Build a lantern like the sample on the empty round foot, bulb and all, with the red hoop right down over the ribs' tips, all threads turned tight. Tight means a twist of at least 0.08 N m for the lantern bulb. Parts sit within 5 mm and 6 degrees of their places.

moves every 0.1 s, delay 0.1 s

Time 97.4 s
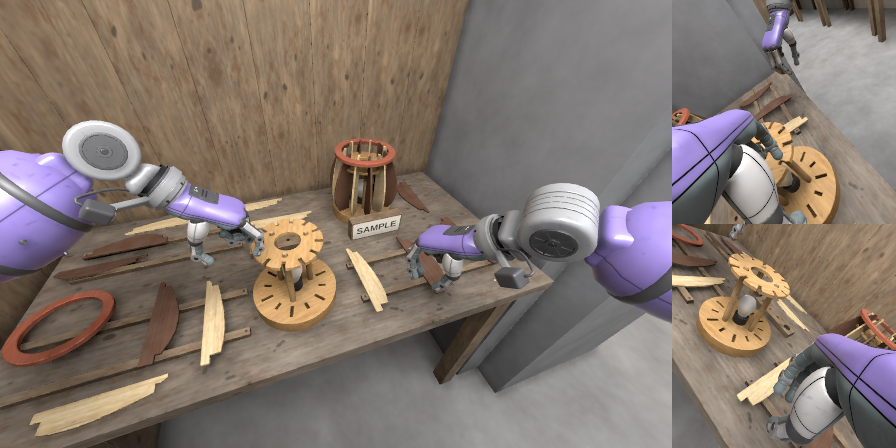C540 R540595321498600501434498575024t515528624i524567625m506566625r490540566e617548256 L450584323499600496404498471042t515492619i515413621m506457575r490460566e388556262

Rt500502500i500498500m500499500r499500500 L451530502501500498500e487499477
Rt500505499m500498499r500500499 L454534502502500498500t499503498r500500501
Rt501510497i500495498m500495498r500500498 L454539502502499498500t500501499
Rt500499500i500499500m500501500r500500501 L457539501m500500501
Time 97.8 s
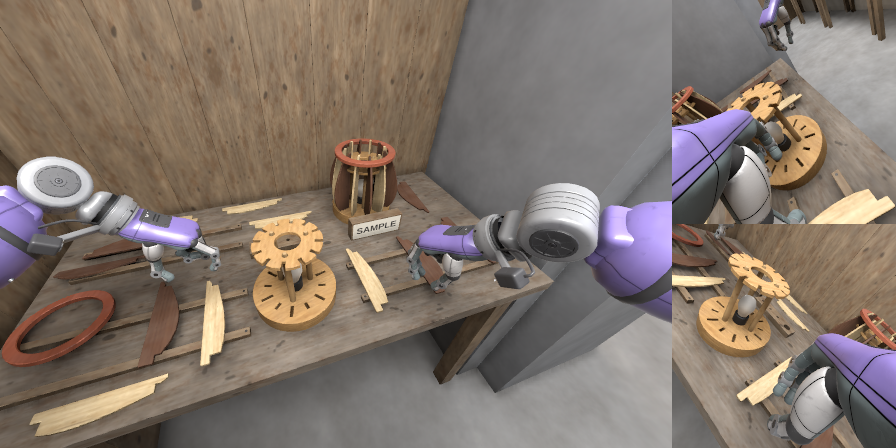C540 R540595321498600501434498575019t515530624i524564625m506564625r490540566e616548256 L428597324503600497405502470041t515491618i515415619m506457574r490460566e382557251

Ri500501500r500500501 L457540500502500501500
L461537500502501502500
L464533500501502503500t500502503i500498504
L471525500
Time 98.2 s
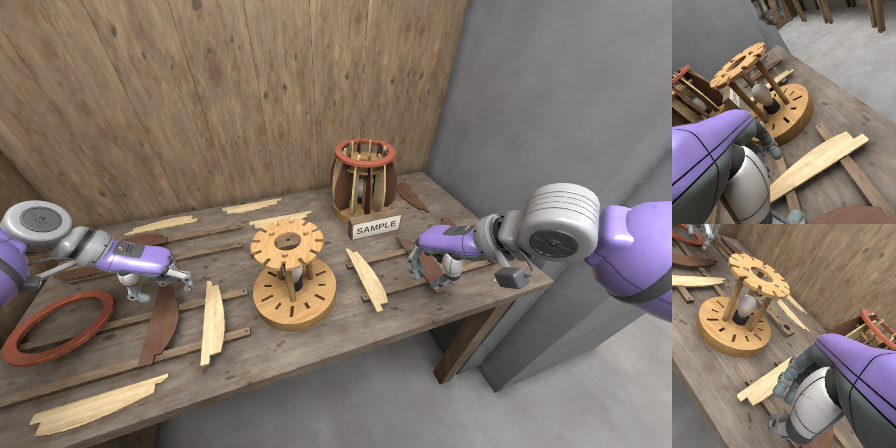C540 R540595321498600501434498575019t515530624i524564625m506564625r490540566e617548256 L410614324503600500405503470041t515492617i515414619m506457575r490460566e382560248

L481516499501501502500t500501503
L490508499501500502500t500501502
hold
hold
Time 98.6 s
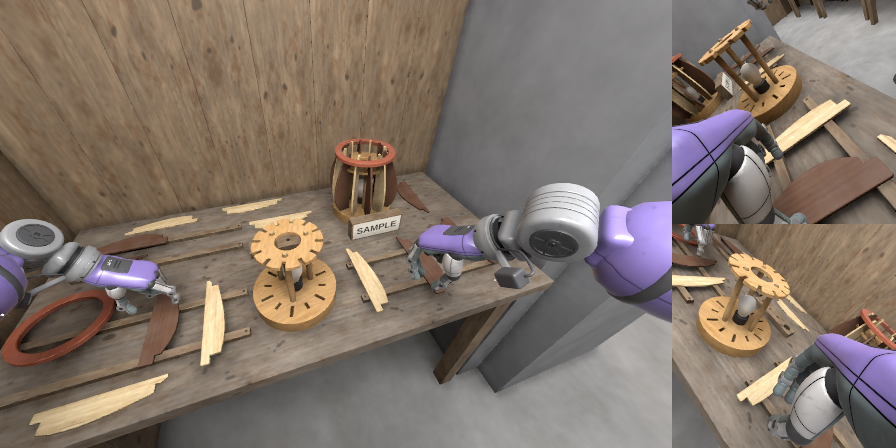C540 R540595321498600501434498575020t515529624i524564625m506564625r490540566e617548256 L400622324501600501404501472044t515494621i515412622m506457575r490460566e383563249

hold
hold
hold
L500509501t499500500
L500518501
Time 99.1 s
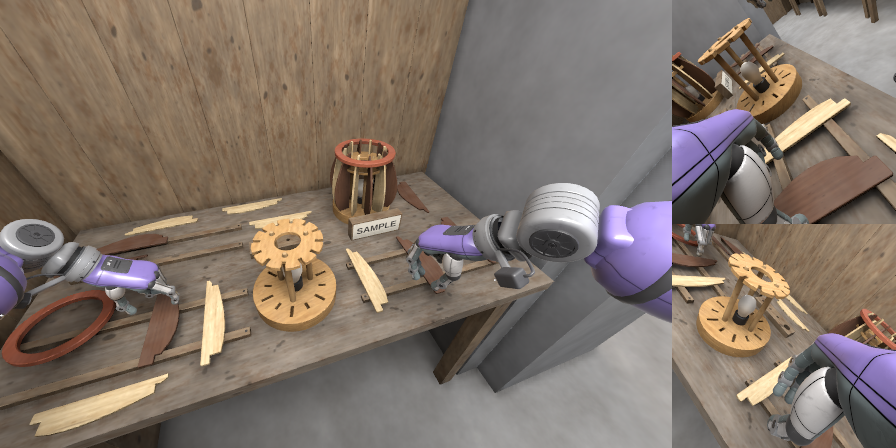C540 R540595321498600501434498575020t515529624i524564625m506564625r490540566e616548256 L400622324500600501404500472045t515494622i515412622m506457575r490460566e383562249

L501522500499500500500t499500500
L501522500t500501500
L500519500
L500515500t501499498i500502496
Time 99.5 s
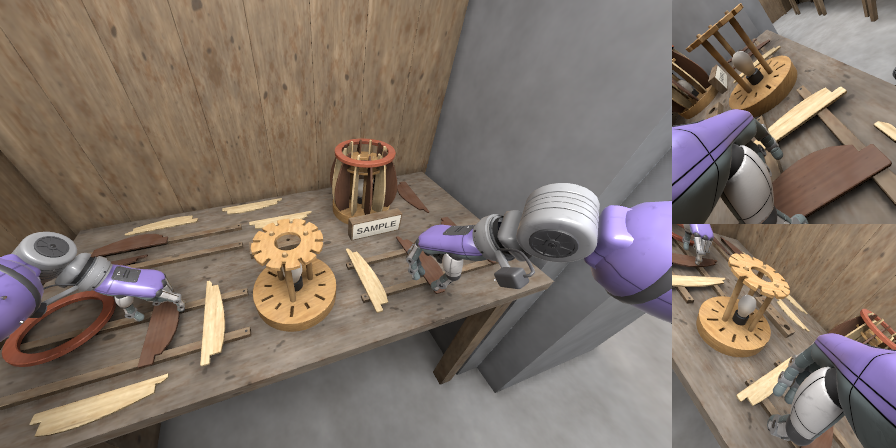C540 R540595321498600501434498575020t515529624i524564625m506564625r490540566e616548256 L400631324500600500404500472045t514494622i515412622m506457575r490460566e386566251

L500512500t501495492i500505492
L500511500t500494491
L500507500t500495492i500504492
Lt500497496i500502498
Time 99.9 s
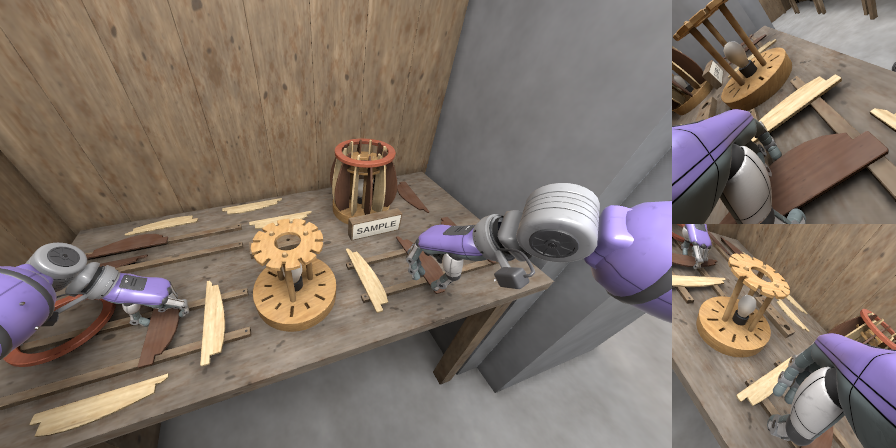C540 R540595321498600501434498575020t515529624i524564625m506564625r490540566e616548256 L400637324500600500404500471038t515490615i515417615m506457575r490460566e388569252

Lt500497502i500503501m500500499r500500499
Lt500495503i501507503m500500497r500500497
Lt500493503i501509501
L500499500t501493500m500500497r500500497
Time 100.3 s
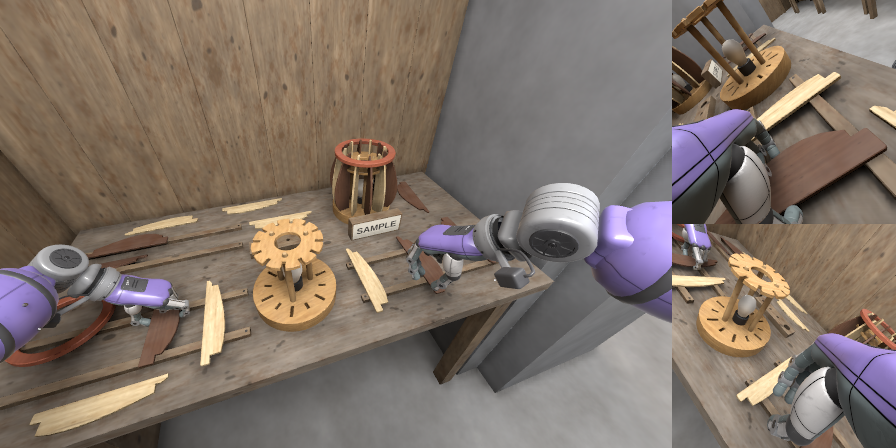C540 R540595321498600501434498575020t515529624i524564625m506564625r490540566e616548256 L400637324500600500404500472037t515489614i515418615m506457574r490459565e388569252

L499497500t501492498i501508497m500500497r500500497e497495500
L499494500i501508498m500500497
L500492500m500500497r500500497
L501492500t499492499m500500497r500499497
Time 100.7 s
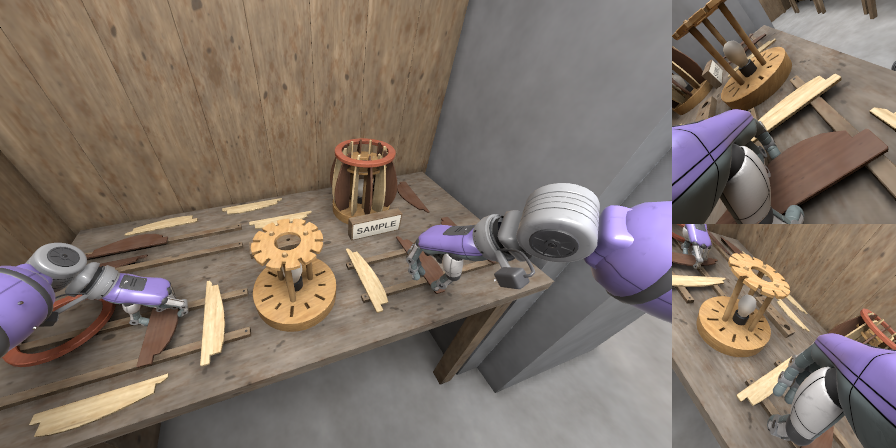C540 R540595321498600501434498575020t515529624i524564625m506564625r490540566e617548256 L400636324500600500404500472036t516488614i516419614m506457570r490459561e387568252

hold
Lm500500497r500499497
hold
hold
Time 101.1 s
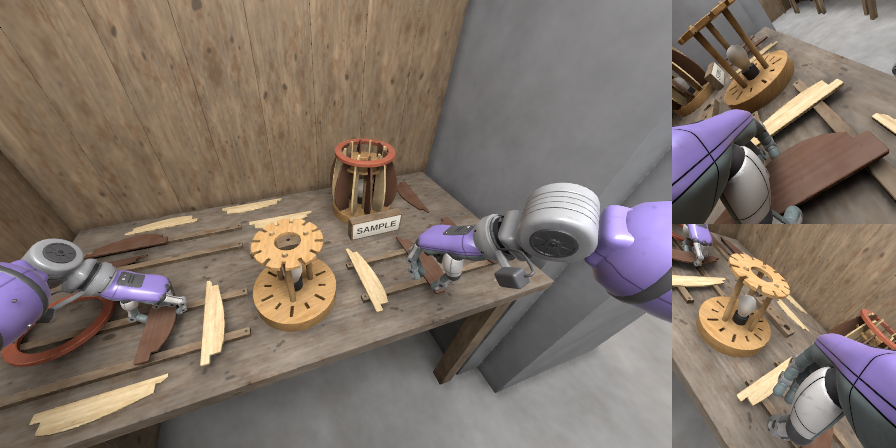C540 R540595321498600501434498575020t515529624i524564625m506564625r490540566e616548256 L400634324500600500404500472036t515488614i516419615m506457567r490459559e386567251

R489495503496505502500 L501487500t501492499m500499498r500499499
R476490507492510504500 L503474499502502501500
R463484511488515506500 L511466498506508502500
R454481513485520507500 L522462497511515503500
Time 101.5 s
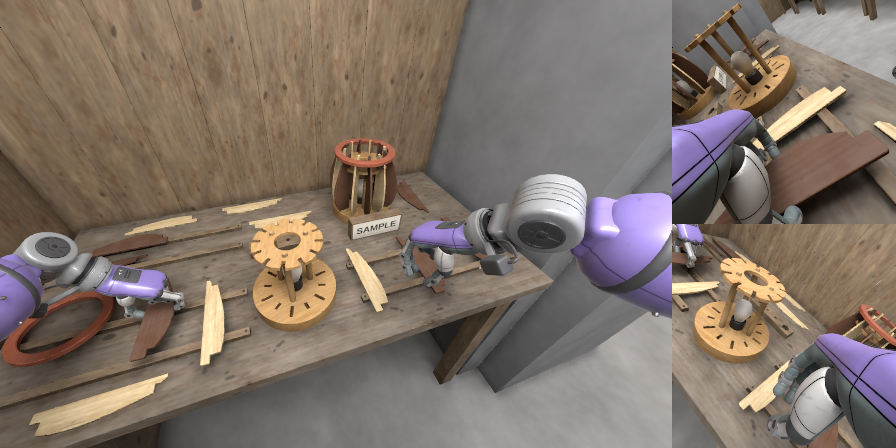C540 R535593322495600496440500580020t515529624i524564625m506564625r490540566e613550261 L401628324499600501404500473036t515488614i516419615m506456564r490457556e384565250

R450479514483522508500 L529461496515519503500
R446477515482524509500e455501546 L534461495517522504500
R446477515482524509500e454497541 L536463494518524504500
R447479514483523509500e454496534 L535463495518524504500
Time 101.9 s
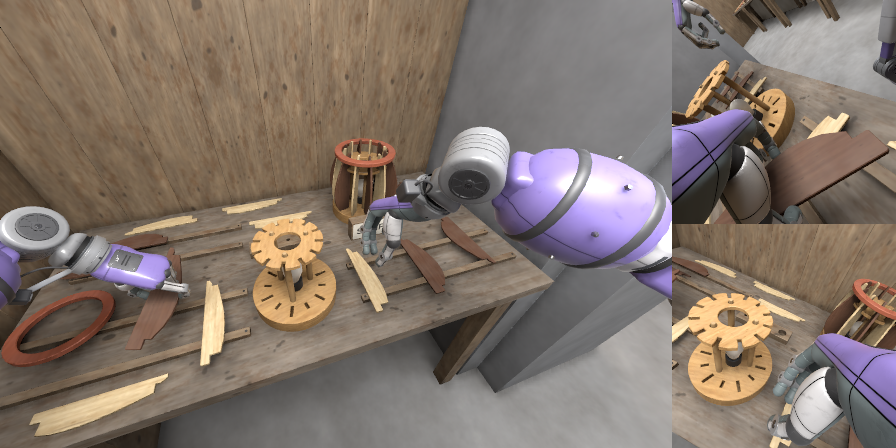C540 R513584327478594475468517593020t515529624i524564625m506564625r490540566e596553282 L413611323497597523400497499036t515488614i516419615m506456563r490457556e380558244

R447479513483523509500 L535463495518524504500
R447478513482524509500 L535463495518524504500
R448479513482524509500 L533466496517522503500
R448479513483523509500 L530467497516521503500e500494506
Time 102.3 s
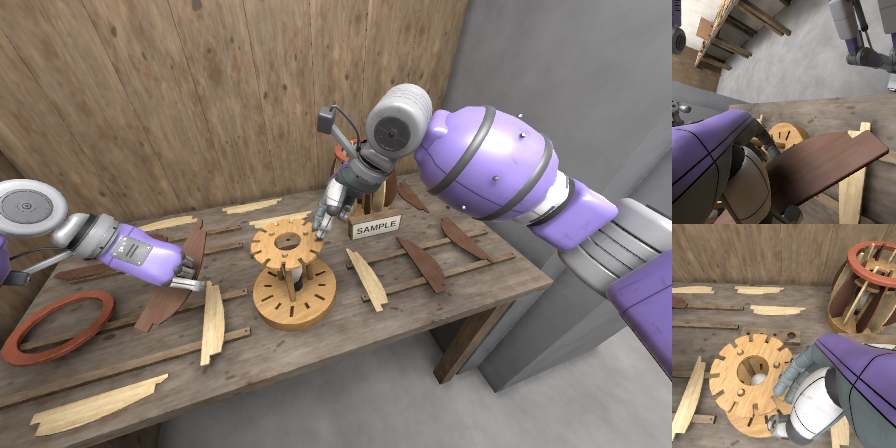C540 R489574333455581462497541591020t515529624i524564625m506564625r490540566e575551295 L429595322503587549407485533036t515488614i516419615m506456563r490457556e378555242

R451481511484522509500 L523475497512517502500t502492500m500499499
R455482510486520508500 L516483498508512501500
R464486508489516506500 L509491499505506501500
R476491506492511504500
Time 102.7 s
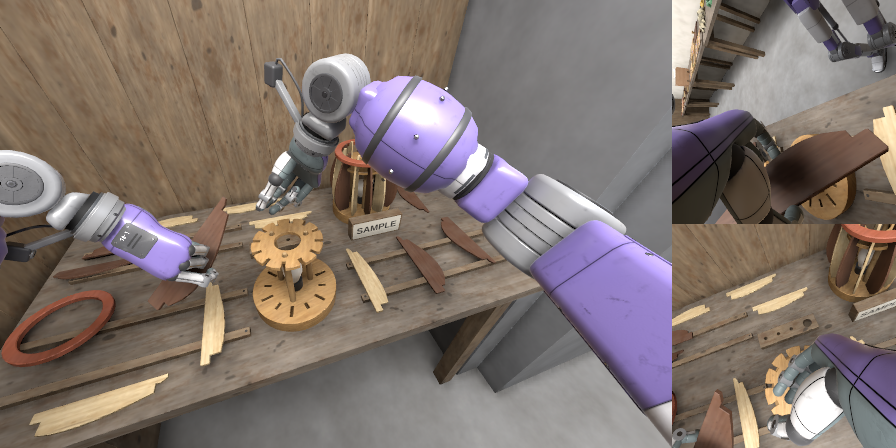C540 R466564338433564462518563575020t515529624i524564625m506564625r490540566e554547301 L440583321515577562419473552037t516488614i516419615m506455563r490457556e378553245

R489495503496506502500
hold
hold
L500500500
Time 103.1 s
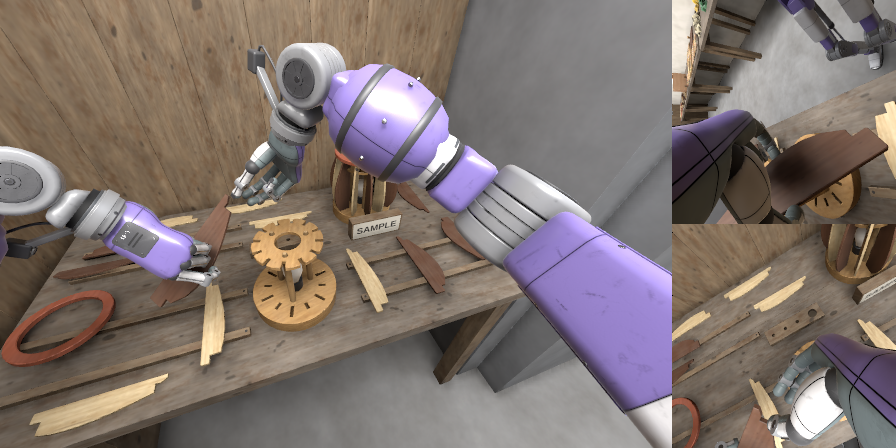C540 R459562339427558465524570568020t515529624i524564625m506564625r490540566e548545302 L440582321515576564420472552037t516488614i516419615m506455562r490457556e379553245

R499501499
R494504496501500501500e500501500
R488507493e498503499
R486509492501500501500
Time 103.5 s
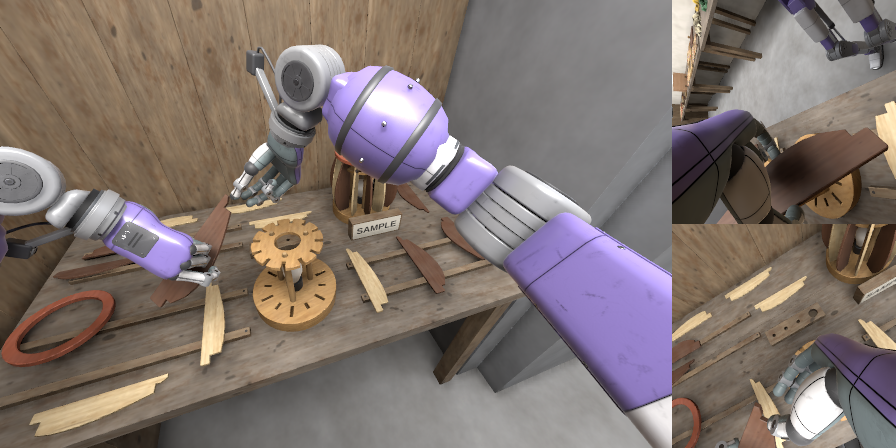C540 R458562339426558466523569568020t515529624i524564625m506564625r490540566e548546302 L440582321515576564419472552037t516488614i516419615m506455562r490457556e379553245

R485510492t500502500i500499500m500498500
R487509493t500504500i500497500m500496500
R489507494t500504500
R494504496t500504500i500497500m500496500
